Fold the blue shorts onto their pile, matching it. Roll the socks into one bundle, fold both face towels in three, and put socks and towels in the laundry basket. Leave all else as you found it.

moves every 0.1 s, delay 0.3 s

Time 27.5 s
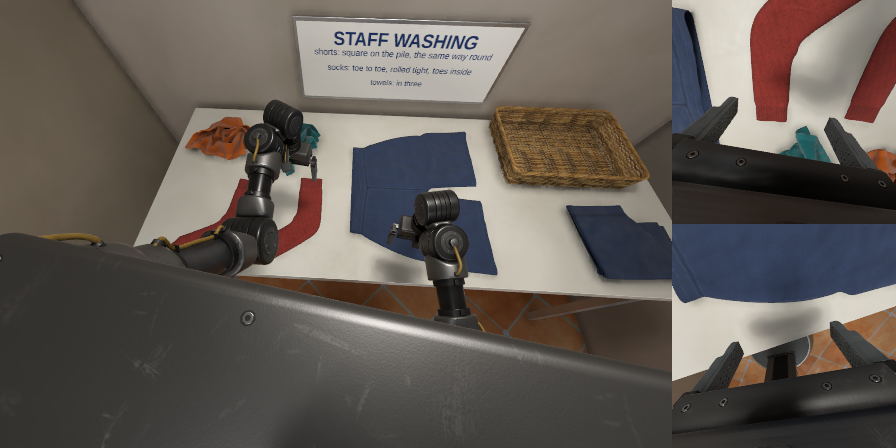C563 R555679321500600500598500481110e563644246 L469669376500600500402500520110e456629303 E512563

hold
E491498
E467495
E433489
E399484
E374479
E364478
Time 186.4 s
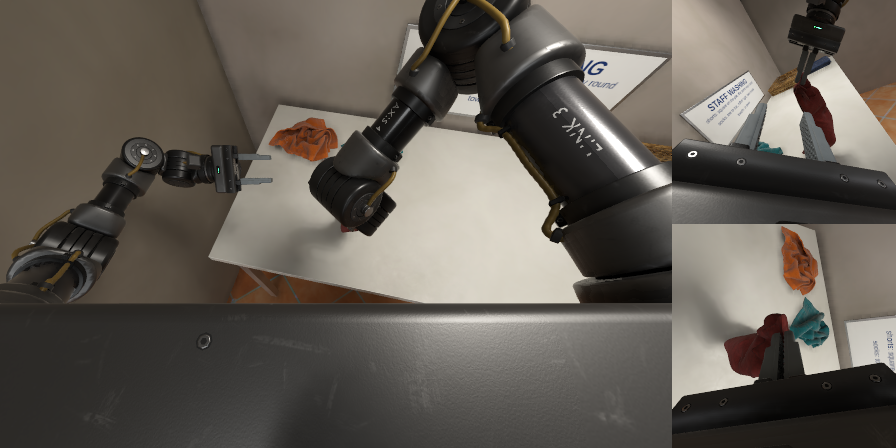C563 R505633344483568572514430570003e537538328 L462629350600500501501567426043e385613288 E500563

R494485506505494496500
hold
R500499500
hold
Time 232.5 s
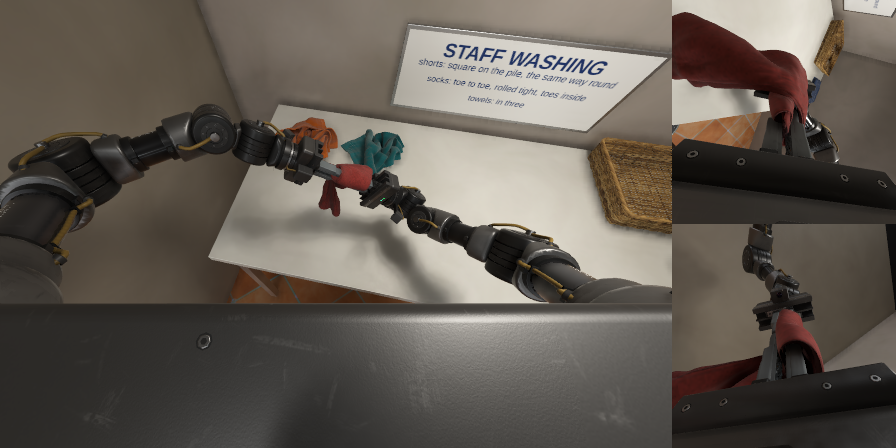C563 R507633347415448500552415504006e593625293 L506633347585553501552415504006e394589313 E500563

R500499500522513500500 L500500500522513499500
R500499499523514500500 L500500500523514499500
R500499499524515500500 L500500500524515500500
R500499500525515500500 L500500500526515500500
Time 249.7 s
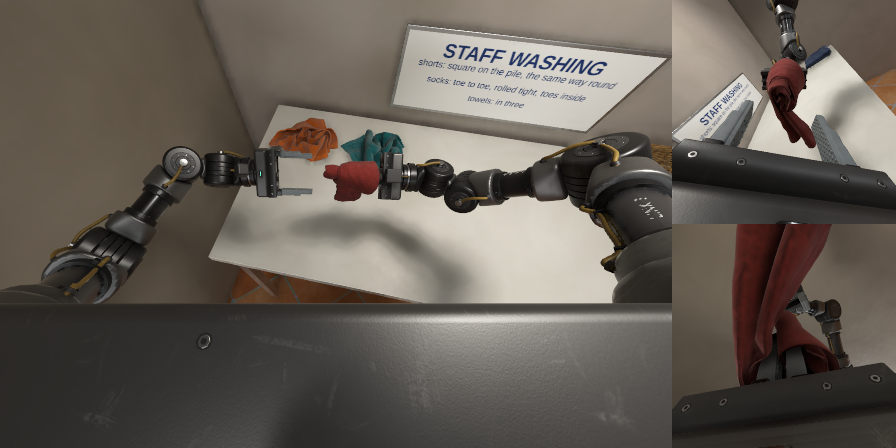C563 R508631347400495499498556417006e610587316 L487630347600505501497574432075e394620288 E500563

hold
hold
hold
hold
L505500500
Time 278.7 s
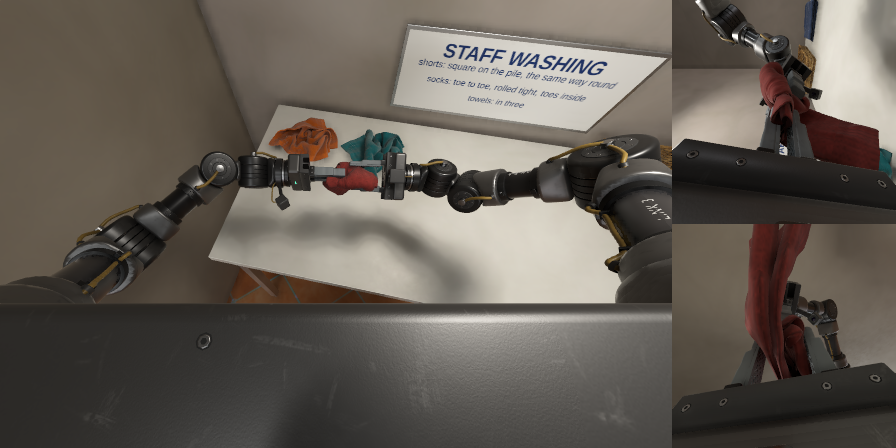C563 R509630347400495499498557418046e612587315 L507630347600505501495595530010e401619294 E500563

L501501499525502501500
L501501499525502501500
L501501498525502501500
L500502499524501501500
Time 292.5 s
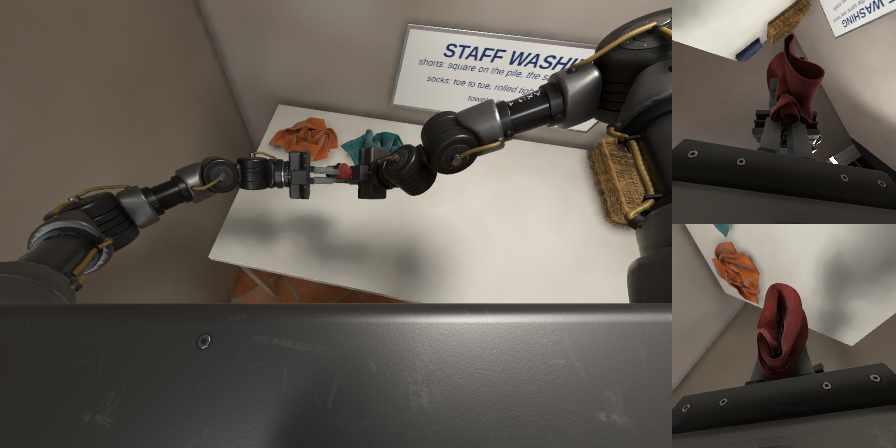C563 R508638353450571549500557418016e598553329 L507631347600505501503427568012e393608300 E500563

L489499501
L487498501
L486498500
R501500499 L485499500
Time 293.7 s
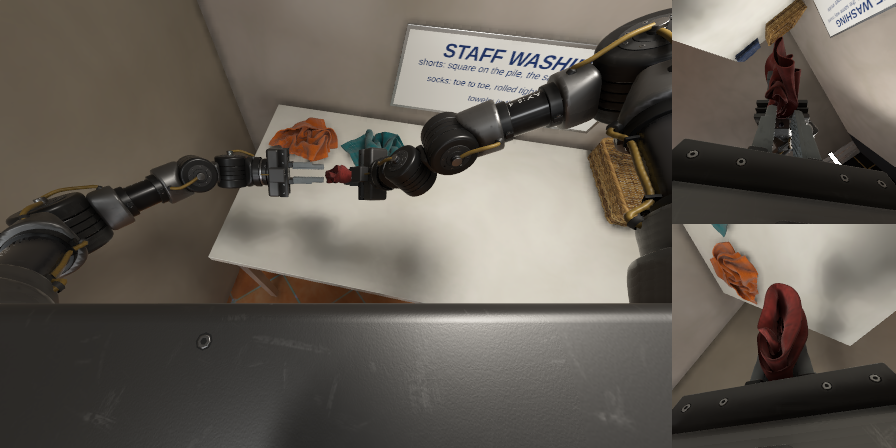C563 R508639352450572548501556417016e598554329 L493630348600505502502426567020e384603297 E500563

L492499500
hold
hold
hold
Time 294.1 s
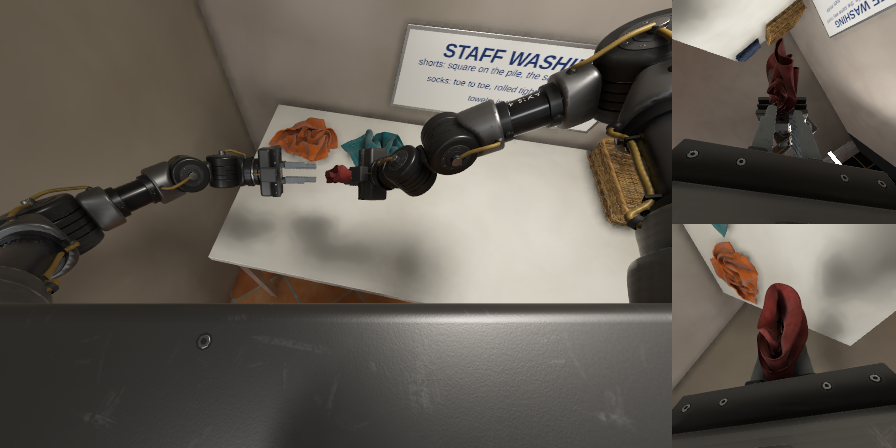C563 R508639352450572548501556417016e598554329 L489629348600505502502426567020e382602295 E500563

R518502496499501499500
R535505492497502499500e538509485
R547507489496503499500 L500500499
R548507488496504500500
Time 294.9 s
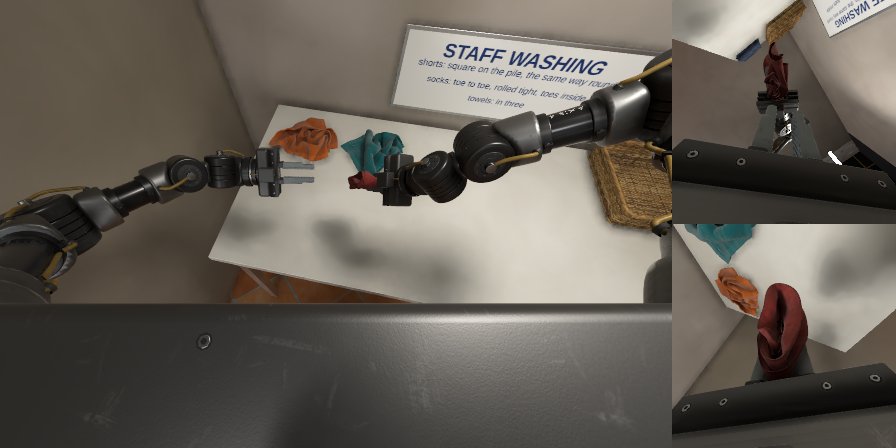C563 R527642348453575547498552415016e616557320 L488629347600505502502426567020e381602295 E500563

R544509488496504499500e535501470 L504500503499498501500
R545510488496503499500e531500469 L507501505499496501503
R543510488496503499500e531500468 L508501506498494501500
R542510489495504499500e530507464 L507502507498494501505
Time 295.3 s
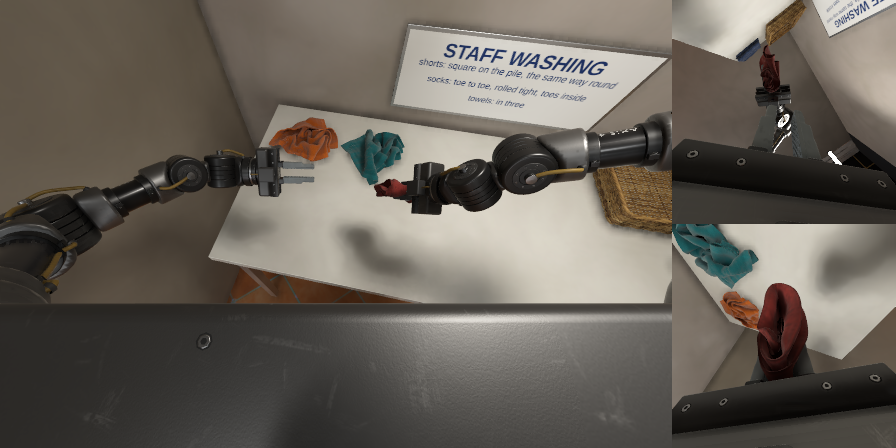C563 R545645343456578545495548412016e632559308 L489629348600505502502426567020e382602295 E500563

R541511488495504499500e527507464 L507502508498493501500
R541511488496504499500e522503467 L507502509498493501500
R540510488496503499500 L508501509498492501500
R539510488496503499500 L508502509497492502503
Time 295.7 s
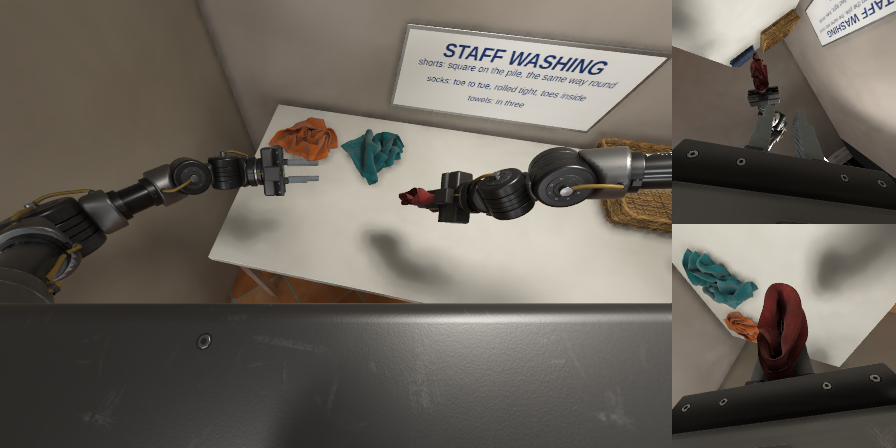C563 R561649339459581543492543410016e644561294 L491630351599507510498428569025e383604295 E500563

R539511488496504499500 L507501510497491502500
R539512488496504499500 L506501511496491501500
R538512489495504499500 L505501511496491500500
R537512488495503499500 L505501511496490501503
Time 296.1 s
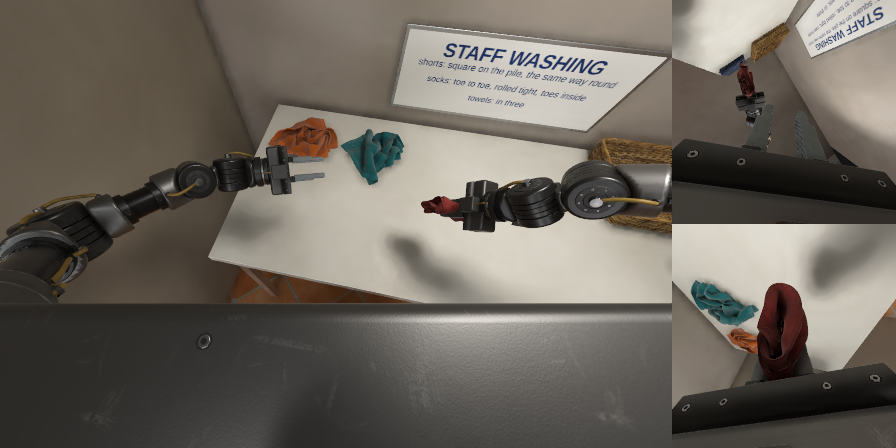C563 R576653334462583540489539409016e651560283 L494631354598509520492430571028e384607294 E500563

R537513488495503499500 L504501512496489501500
R536513487496503500500 L503501512495489501500
R537514486496503501500 L502501511495489500500
R539515485496503501500 L501501512495489500503
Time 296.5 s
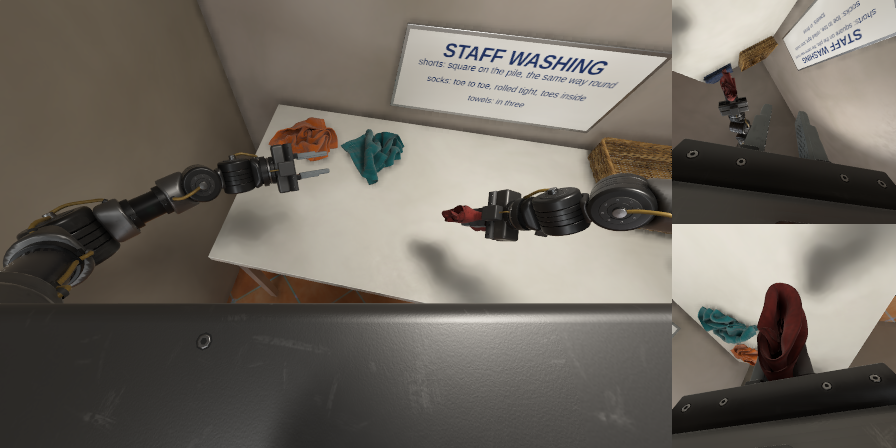C563 R591657330465586537485534407016e655560273 L496631359594511532483434573031e386610293 E500563

R540517485495503500500 L499501511494488500500
R540518484495503500500 L498501512494487500500
R540518484495503500500 L496502511494487500500
R540518483495503501500 L495502511493487499504
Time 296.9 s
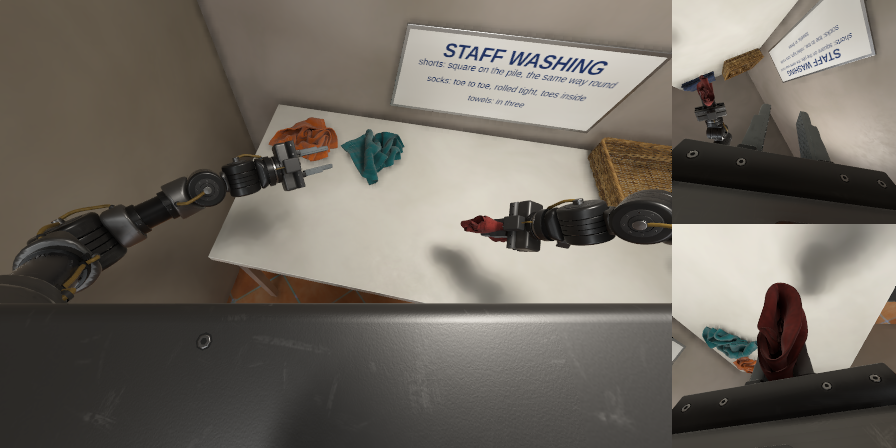C563 R606663325465587534482529406016e658560264 L497631363588514545472439574034e388613291 E500563

R540519483496503500500 L494502511493487499500
R539520483496503500500 L493502510493487499500
R537520484496503500500 L492503509492487499500
R536520484495503501500 L490504509492486499503
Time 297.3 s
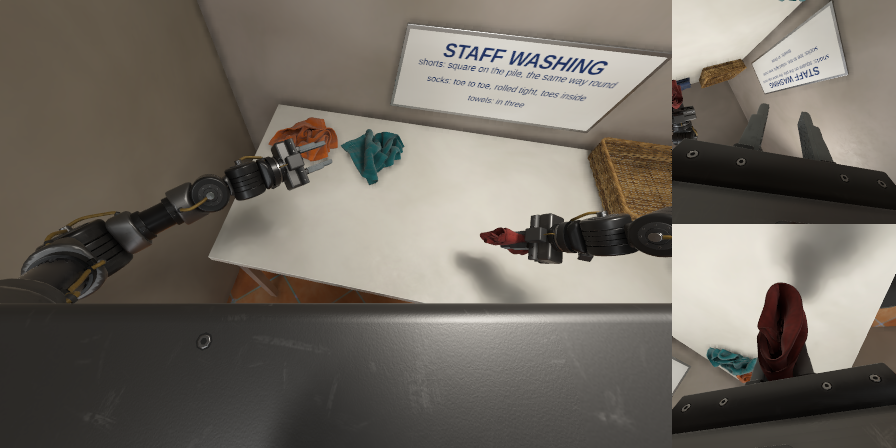C563 R621670319466589530478524405016e660561259 L495632368580518558459446574038e390615289 E500563

R534519485495503500500 L488504509492486499500
R532519486495503500500 L487505506492486499500e502504496
R530519486495503500500 L485505505491486498500
R529519486496503501500 L484505505491486498503
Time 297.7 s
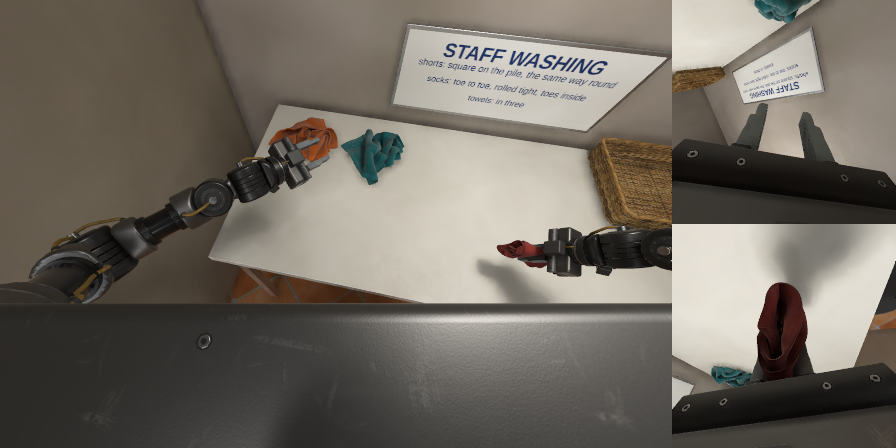C563 R635678313467590526475519405016e659563258 L491633371568524569445454570041e391618287 E500563

R526517488496503500500 L484506504491486498500
R523516489496503500500 L484507502491486498500
R519515491495502500500 L483508500490486498500
R516515492495503500500 L481508500490486498503
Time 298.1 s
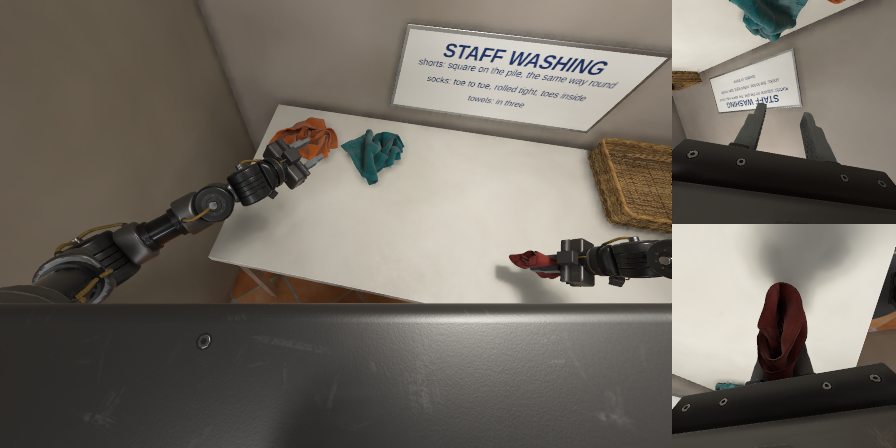C563 R647685307467592523471513405016e659566260 L485636373555531577432464564044e392620285 E500563

R511513495496503500500 L481508498490486498500
R508512496496503500500 L481509497491486498500
R505511498 L481509495491486498500
R504510500 L480510494491487497503
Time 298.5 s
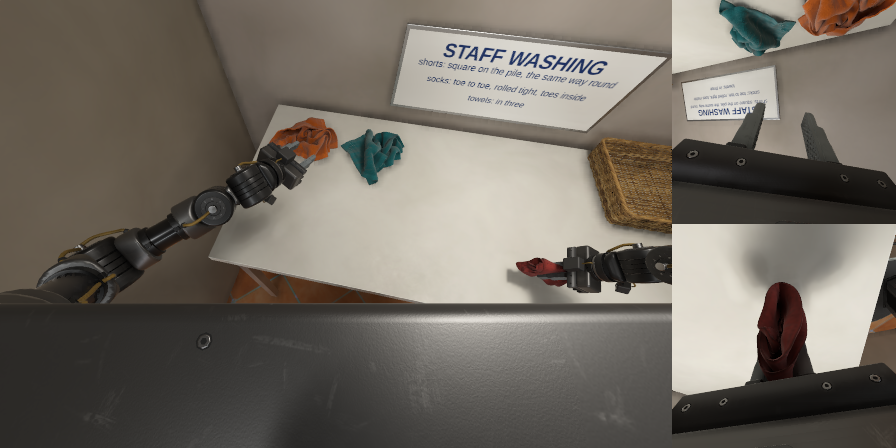C563 R653691305468593519468508405016e657570264 L479639373542540581420474554047e392622283 E500563

R503509501 L480510492490487497500
R503508503 L480510492490487498500
R503509504 L481510491490487498500
R503509506 L482510490491488498504e500502495
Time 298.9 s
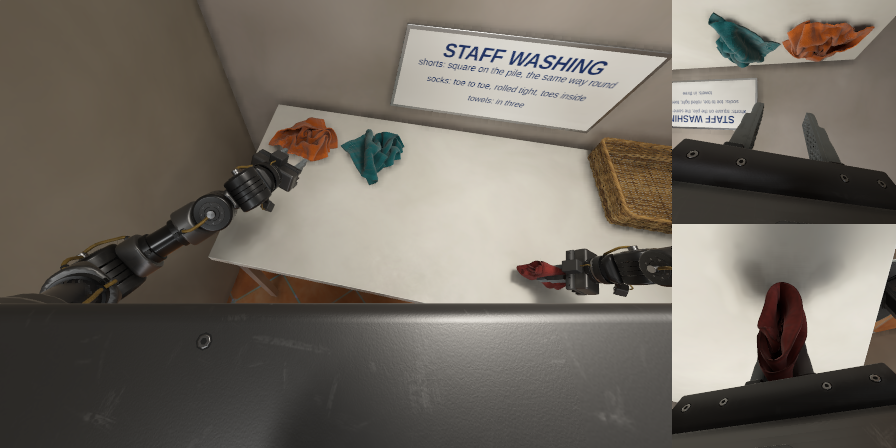C563 R655695304468593517467506406016e655574266 L471643371529549582411483541050e392624280 E500563

R503509506 L483510489491488498500
R503508507 L483510488491489498500
R502507508 L484510487491489498500
R503506509 L485509487491490498503
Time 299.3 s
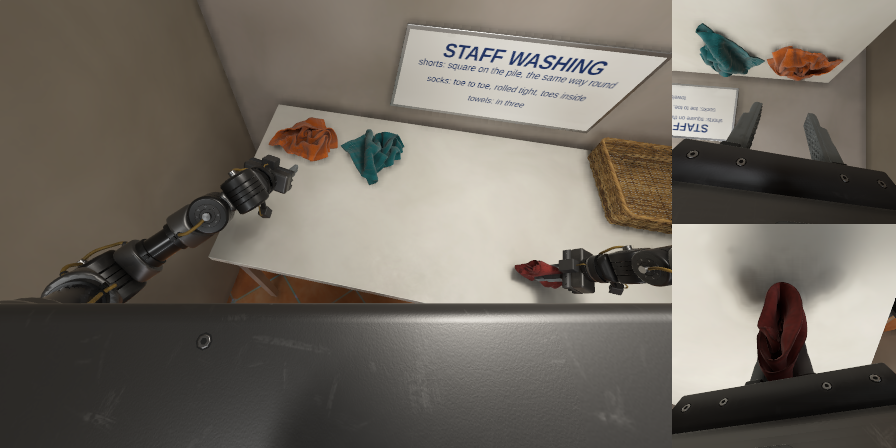C563 R656699306468593517467506406016e653578269 L464646367517559579404490528054e393625278 E500563

R503506510 L486509487492490498500
R503506511 L486508487492490498500
R503506512 L487508487492491498500
R503505513 L488508486492491498503
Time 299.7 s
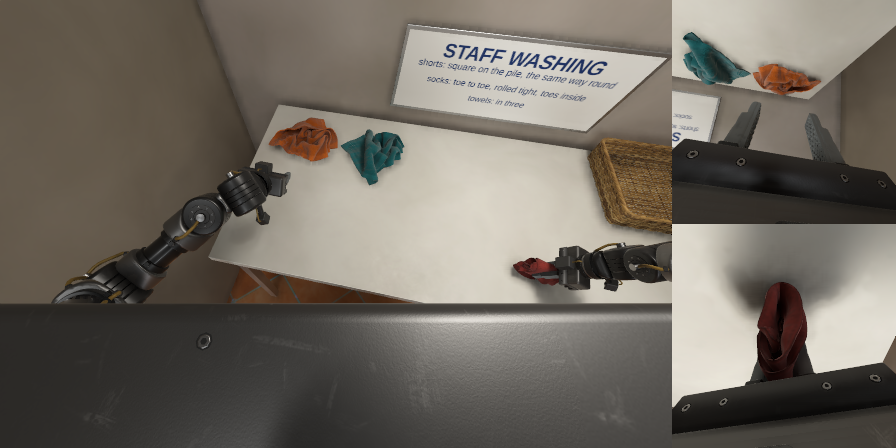C563 R657702310468593517467506406016e651582272 L458650362508567574401496515057e397631272 E500563

R503505513 L488507486493491499500
R503504513 L489506488494492499500
R501503509 L493504492
L497502496498498500500
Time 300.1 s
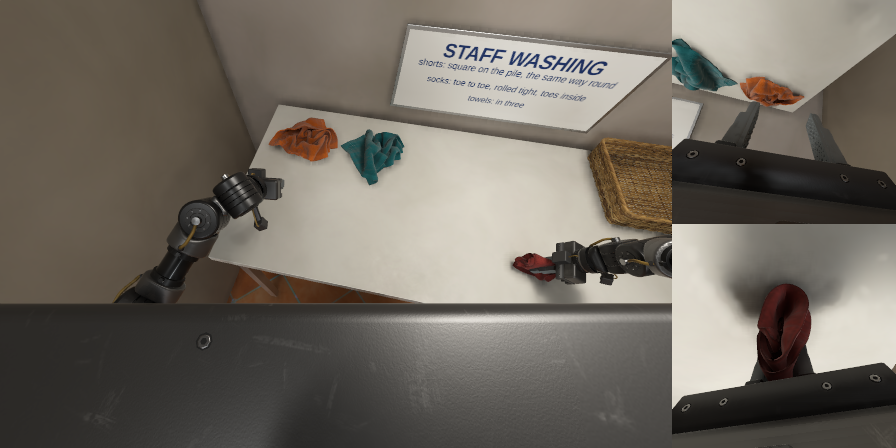C563 R658704315468593517467506406016e647587275 L453653356502574567400499503060e408639263 E500563

R500500501
hold
hold
hold
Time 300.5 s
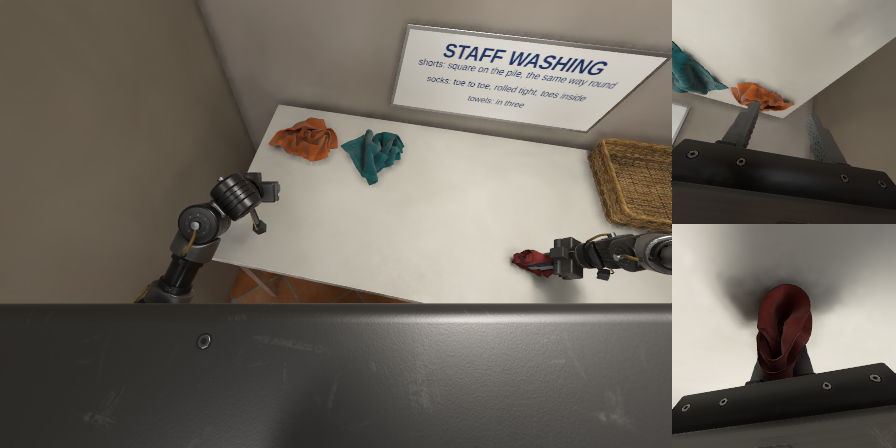C563 R659704317468593517467506406016e646589277 L452654354499577564400500499060e412640260 E500563

hold
hold
hold
R500500499499500501510
R500500499499500501504
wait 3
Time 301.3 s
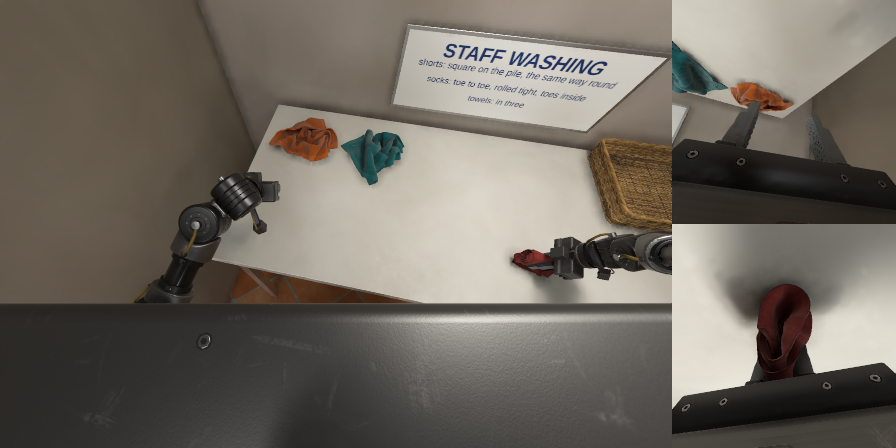C563 R659704317467593517467505406024e646589277 L452654354499577564400500499060e412640260 E500563

hold
R500499500500500500510
hold
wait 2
R500499500500500500511
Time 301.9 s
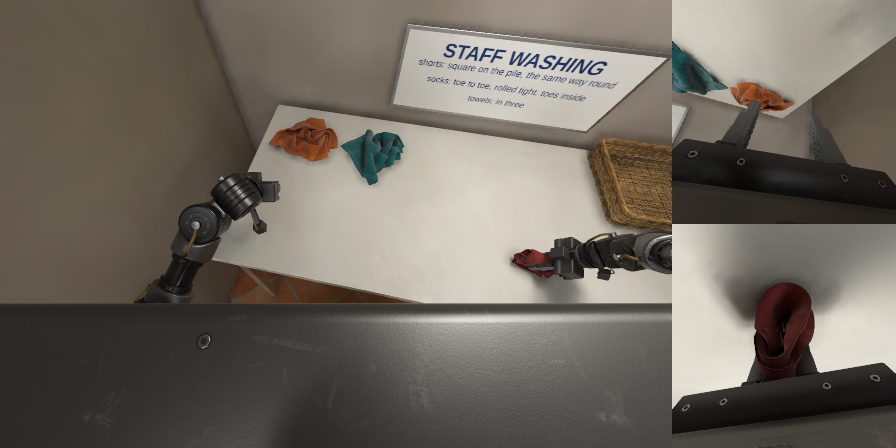C563 R659704317467593516467505406024e646589277 L452654354499577564400500499060e412640260 E500563

hold
hold
hold
hold
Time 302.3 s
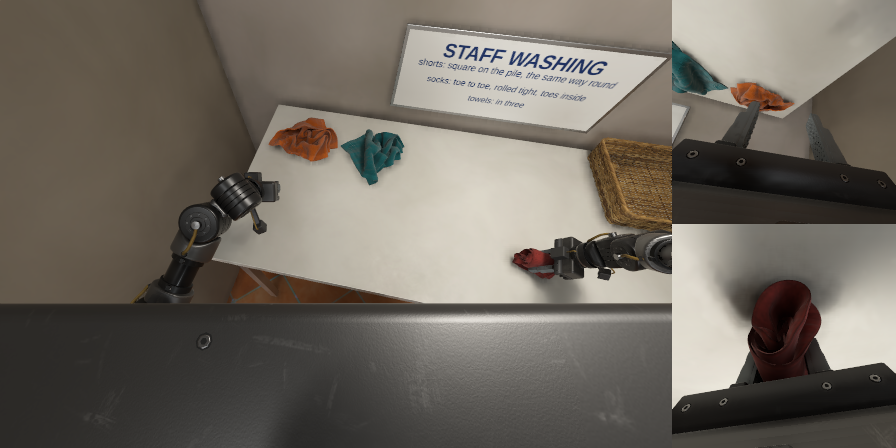C563 R659704317467593516467505406042e646589277 L452654354499577564400500499060e412640260 E500563

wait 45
R500500500500500500510
hold
hold
R499499500
R499499500500500500511
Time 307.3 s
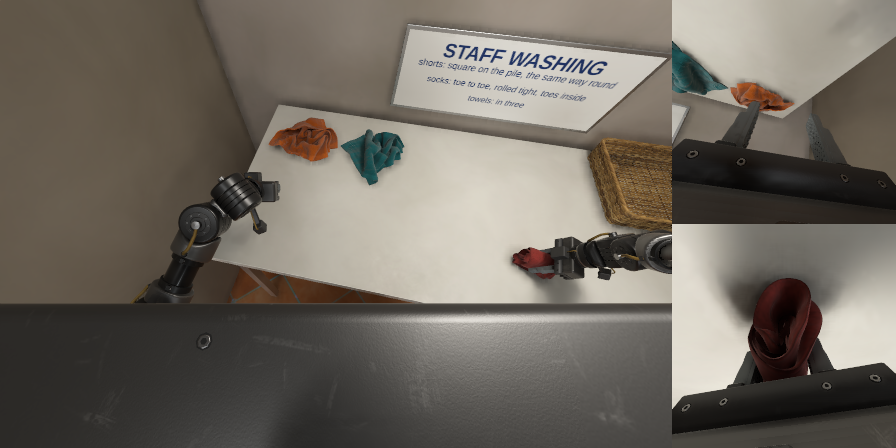C563 R659704317467593516467505406046e646589277 L452654354499577564400500499060e412640260 E500563

hold
hold
hold
R500499500500500500511
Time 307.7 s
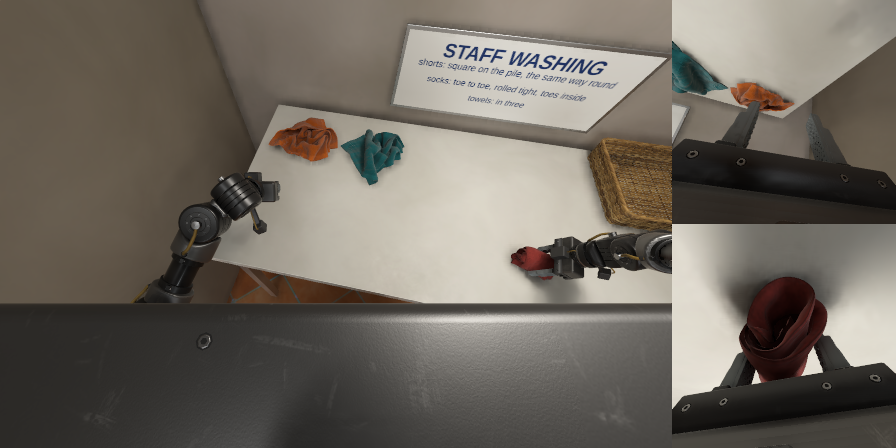C563 R659704317467593516467505406063e646589277 L452654354499577564400500499060e412640260 E500563

hold
hold
hold
R500500500500500500511
hold
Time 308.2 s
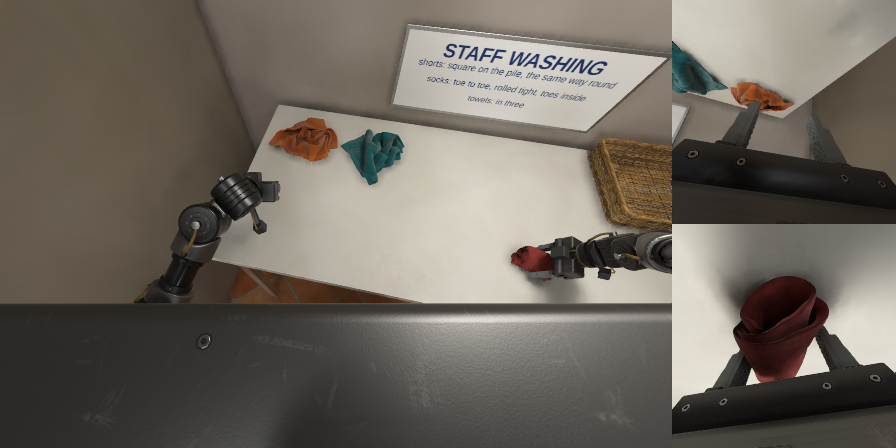C563 R659704317467593516467505406074e646588277 L452654354499577564400500499060e412640260 E500563

hold
hold
R501497499
R503491498
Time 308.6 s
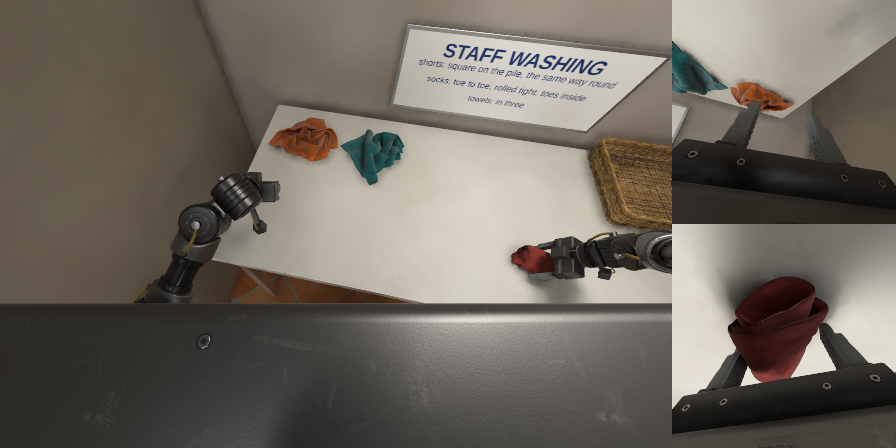C563 R659704317467593516467505406085e646589277 L452654354499577564400500499060e412640260 E500563

R505484497500501500503
R506479496
R508475496500500500500
R508472496
